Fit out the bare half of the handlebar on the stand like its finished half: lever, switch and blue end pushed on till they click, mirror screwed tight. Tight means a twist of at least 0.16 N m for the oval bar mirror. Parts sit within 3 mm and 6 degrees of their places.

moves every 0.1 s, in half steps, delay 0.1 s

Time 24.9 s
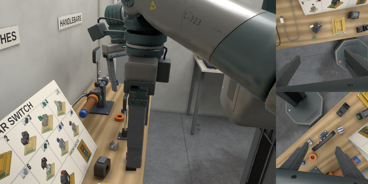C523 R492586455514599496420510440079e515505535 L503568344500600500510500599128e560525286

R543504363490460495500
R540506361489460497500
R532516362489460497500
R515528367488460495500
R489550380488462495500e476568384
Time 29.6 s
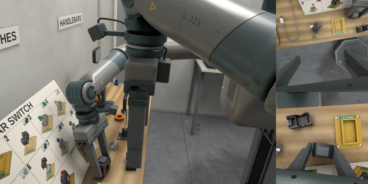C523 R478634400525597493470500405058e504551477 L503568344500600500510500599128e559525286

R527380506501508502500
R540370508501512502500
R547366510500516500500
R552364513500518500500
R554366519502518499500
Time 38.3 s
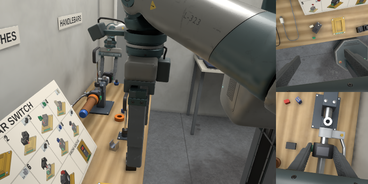C523 R463613553497597475400500510058e547535591 L503568345500600500510500599128e560525286

R500496454
R501496462
hold
hold
R504496472
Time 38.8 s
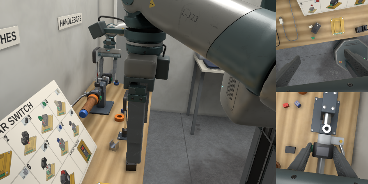C523 R462613550497597476401500510058e545535590 L503567346500600500511500599128e559525286

R505496484
R505496496e497502499
R506496498e497500499
hold
hold
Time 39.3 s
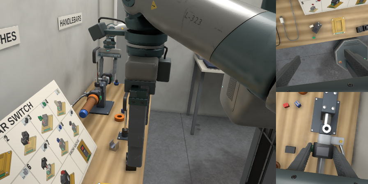C523 R462613550497597475400500510058e546535590 L504568344500600500510500599128e560525285

hold
R504496499
R503496503
R504496505
hold
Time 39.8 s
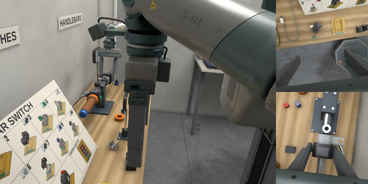C523 R462613550497597475400500510058e546534590 L503568344500600500510500599128e560525285

hold
hold
R504498505497498499510
hold
hold
R503498503500500500500
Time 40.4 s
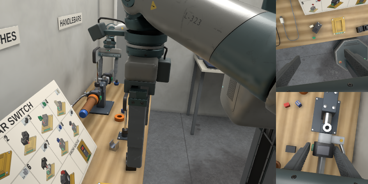C523 R463613551498597475400500509068e546535590 L504568345500600500510500599128e560525286

hold
hold
hold
hold
hold
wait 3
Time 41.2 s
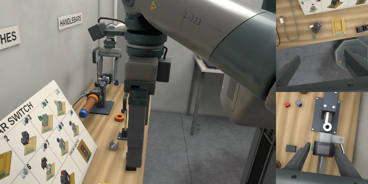C523 R463613551498597475400500510068e546535590 L503568345500600500510500599128e560525286

hold
R503470510
R503440516
R507414515498500501500
R514408504496502501500
R526416475492504502500
R539432444489506504497e532476515
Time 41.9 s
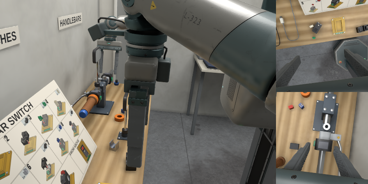C523 R463602553497597474400500510068e548531591 L503568345500600500510500599128e560525286

R547460412479510507500e541490523
R554488393471514509500
R554520384465518509500
R551544383461520508497
R546564387461518508500
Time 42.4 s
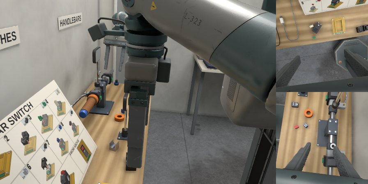C523 R472595536490592461402497518065e557530596 L504568344500600500510500599128e560525286

R545574391461516508500
R543582396466514506500e520556517
R544588402470512505500e509552510
R544590406476510503500e494546500
R544592413478508503500e491546499
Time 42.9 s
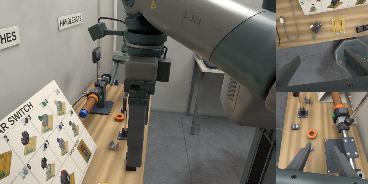C523 R481610514480579442405498530062e563541601 L503568345500600500510500599128e560525286

R537578425482506504500
R532562442486504502500
R520536464
R511516482496502501500
hold
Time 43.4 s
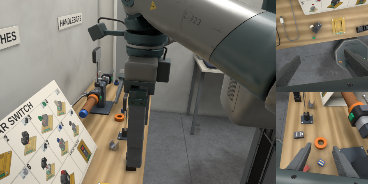C523 R488625499476571434406500534062e561548600 L503568345500600500510500599128e560525286

hold
hold
R495516485
R490534469
R487546458
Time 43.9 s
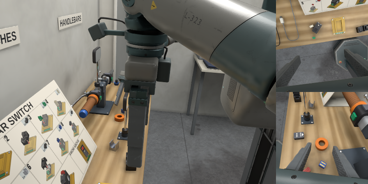C523 R488626498475571434406500535062e561549600 L504568345500600500510500599128e560525286

R487546458
R488538462
R490530469
R496520480
R499510492
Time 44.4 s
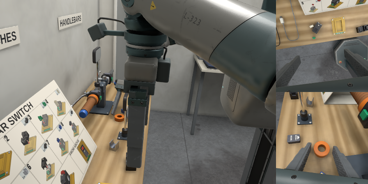C523 R484636490476571434406500535062e551552594 L503568344500600500510500599128e560525286

hold
R502498499500500500460
R502498499500500500460
R502498499500500500460
R503498501500500500490
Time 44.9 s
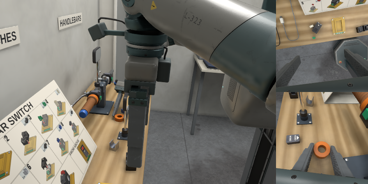C523 R484637489476571434406500534047e550553593 L503568344500600500510500599128e560525286

R503498501500500500490
R503498501500500500490
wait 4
R502470499
R503440501497504499500e508470506
R501416502490522488500
R502410506480542477500
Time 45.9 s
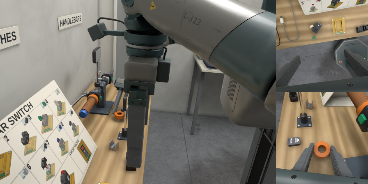C523 R484631489475571434407501536047e550551594 L503568345500600500510500599128e560525286

R502416506470560463500
R501422508463568457500
R499428509458572454500
R499430509456572453500
R501428508452570454500e547506523
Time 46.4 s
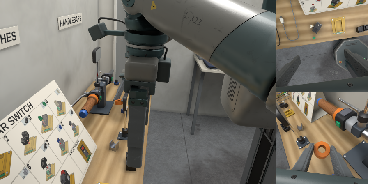C523 R484615490464564432435534567047e558543598 L503568344500600500510500599128e560525286

R501428508450568455500
R501438510453560458500
R501450508460548467500
R501466504474530477500
R501482502486516488500
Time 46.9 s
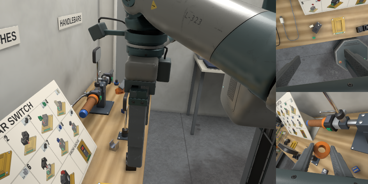C523 R483602492451554432481570569047e567545603 L504568345500600500510500599128e560525286

hold
hold
hold
hold
B500496500
B500488500
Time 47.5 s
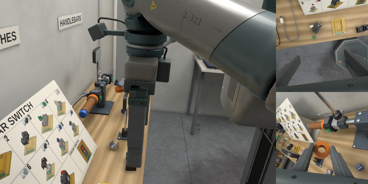C523 R483601492450554432486573567047e569546603 L503568345500600500510500599128e559525286

B500478500
B501467500
B501457500
B501449500
B501443500
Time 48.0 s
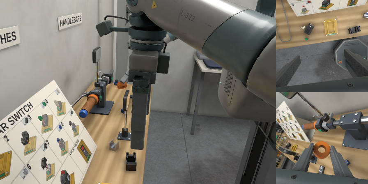C523 R485601508450554432487573567047e570546616 L505568360500600500510500599128e560525299

B501438500
B501433501
B501430501
B501429500
B501429500
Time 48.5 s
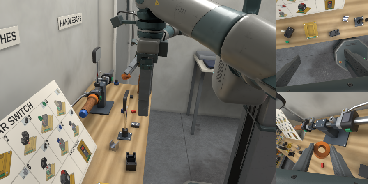C523 R487601537450554432486573567047e573546649 L508568390500600500510500599128e564525331

B501431500
B501435500
B501441500
B501447500
B501454500
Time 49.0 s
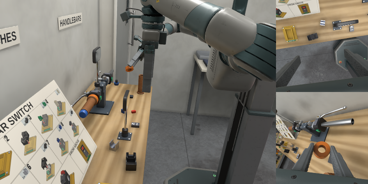C523 R491601576450553431486573567047e576546684 L511568428500600500510500599128e567525366

B501462500
B500472500
B500483500
B500493500
hold
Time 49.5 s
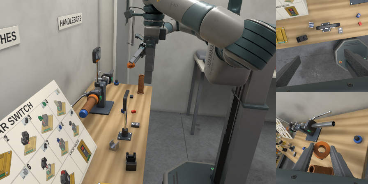C523 R492601592450553431486573567047e577546702 L513567444500600500510500599128e569525384

hold
hold
hold
hold
R485504507489512491500
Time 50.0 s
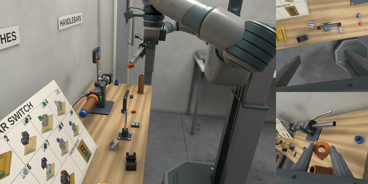C523 R492601591450554432486573567047e577546702 L512568443500600500510500599128e569525384

R467512508478524482500
R445520513462538472500
R432526517454546466500
R425528522446550461500
R421530523441550460500
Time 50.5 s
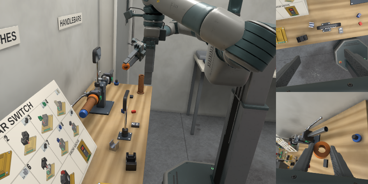C523 R483604593444548432512586550047e576552701 L512568443500600500510500599128e569525384

R421528523439548460500
R427528521442546464500e488582483
R439522519451538469500e491568484
R453518517461530477500e493558485
R472510511474518485500e497538490
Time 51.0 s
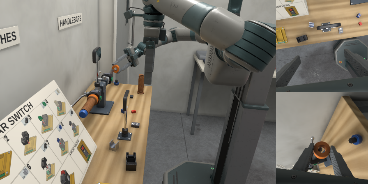C523 R468610597435538434544589509047e573567698 L512568443500600500510500599128e569525384

R487504506e498522494
hold
hold
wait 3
R504498499
R503498497
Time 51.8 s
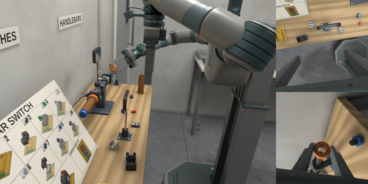C523 R465612598432535435550587495047e573572697 L513568443500600500510500599128e569525384

hold
hold
hold
R502496485
R502496472
R502494466
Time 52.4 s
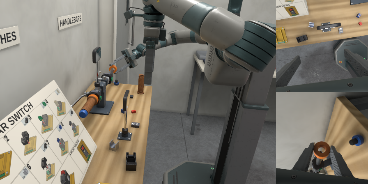C523 R465612597433535435550587495047e573573697 L513568443500600500510500599128e569525384

R501496470
R500496475
R501498477
R500496479
R500498481
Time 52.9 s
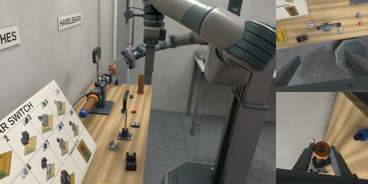C523 R464611591433535435550587495047e570579694 L513568443500600500510500599128e569525384

R500498487498498501500
R502498493
hold
hold
R500496479
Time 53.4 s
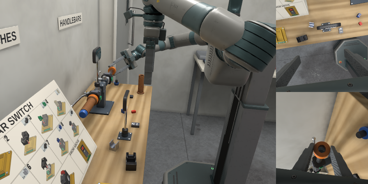C523 R464611588433535434550587495047e569580693 L512568443500600500510500599128e569525384

R498498459e476526478
R498498448e470534470
R498498454e475530472
R499498471e484520482
Re491510490
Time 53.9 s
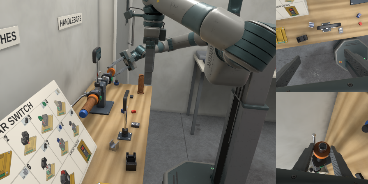C523 R463611581433535434550586495047e565585689 L512568443500600500510500599128e569525384

hold
hold
R503498501500500500513
hold
hold
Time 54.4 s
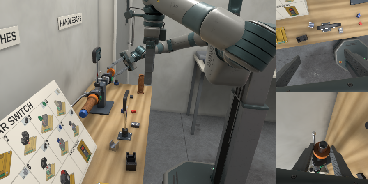C523 R463611580433535434550587495047e564586688 L513568443500600500510500599128e569525384

hold
hold
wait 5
R524486522
R547476542503500501500
R565472553511492509500e557440553
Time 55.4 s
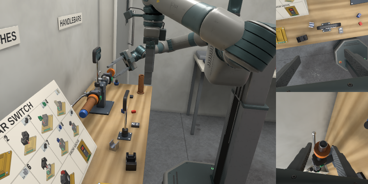C523 R465610581433535435550587495060e565585688 L512568443500600500510500599128e569525384

R573476546524482516500e547420550
R570486528543464529500
R564494509558452536500
R558502498564442545500
R557504495564440545500
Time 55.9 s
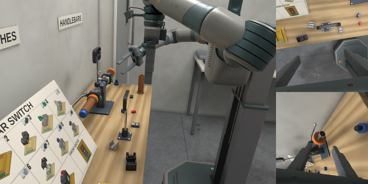C523 R478607588440541431533591526060e573570698 L513568443500600500510500599128e569525384

R555504495558440545500
R551502496551442543500e482414497
R549502495544442541500e487436498
R547502496542442541500e492466496
R548504493540440540500e500498500
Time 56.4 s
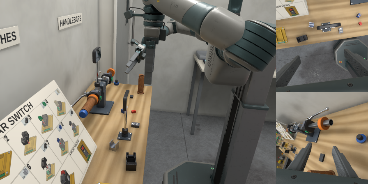C523 R488608587455552428486576564060e571551699 L513568443500600500510500599128e569525384

R553504494541436544500e503508501
R557504495542428548500e500510500
R560502496542422552500
R561502495540416553500
R561504495536414554500
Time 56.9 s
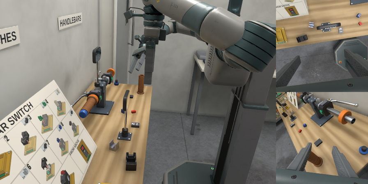C523 R498609586470561427439547564060e572550700 L513568443500600500510500599128e569525384

R562504497529412554500
R556502497524418549500
R548502500517430541500
R535500497511450528500e488496495
R521500500507472515500e490496495
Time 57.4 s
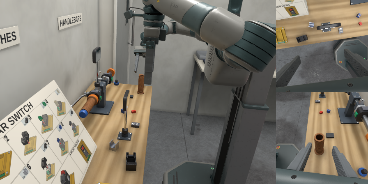C523 R510610586490570429402505518060e571552699 L513568443500600500510500599128e569525384

hold
hold
hold
hold
R500518479
R496538459
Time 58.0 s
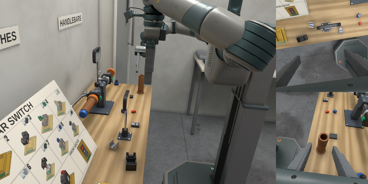C523 R512610586493571430400500509060e570552699 L513568443500600500510500599128e569525384

R495554443
R494558441
R496550447
R498540459
R500524475
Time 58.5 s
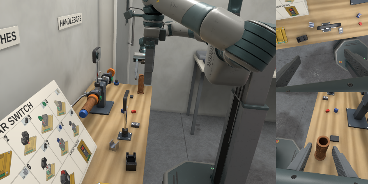C523 R511620576494571430400500509060e561556693 L512568443500600500510500599128e569525384

hold
hold
R502498499501500502460
R502498499500500500460
R502498499500500500460
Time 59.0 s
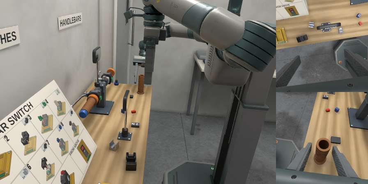C523 R510623572493571430400500510051e558558691 L513568443500600500510500599128e569525384

R503498501500500500490
R503498501498500501490
R503498501498500501490
hold
hold
